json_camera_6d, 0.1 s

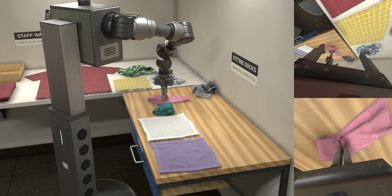R 107 -15 2128, 3 93 37, 96 8 -28, 6. L -237 -261 2318, 53 85 4, 47 -34 81, 109. Base. Camera 1608, -3 -93 -37
{"right": {"position": [0.107, -0.015, 2.128], "rotation": [0.288, -0.358, 0.888, 0.957, 0.077, -0.280], "gripper": 0.006}, "left": {"position": [-0.237, -0.261, 2.318], "rotation": [-0.702, 0.410, 0.583, 0.475, -0.341, 0.812], "gripper": 0.109}, "base": [0.000, 0.000, 0.000]}

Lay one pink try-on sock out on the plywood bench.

{"right": {"position": [0.107, -0.016, 2.127], "rotation": [0.280, -0.359, 0.890, 0.959, 0.074, -0.272], "gripper": 0.018}, "left": {"position": [-0.237, -0.261, 2.319], "rotation": [-0.702, 0.410, 0.583, 0.475, -0.341, 0.812], "gripper": 0.109}, "base": [0.000, 0.000, 0.000]}
